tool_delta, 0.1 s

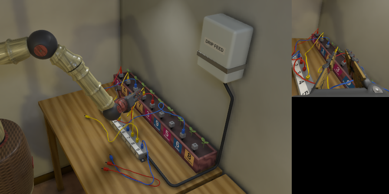R -23 913 1381, 36 26 90, 87 -43 -22, 35. Base. Camera 1141, 2 56 83, 100 -3 0

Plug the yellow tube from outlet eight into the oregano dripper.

R516481495520503466515 B500500500
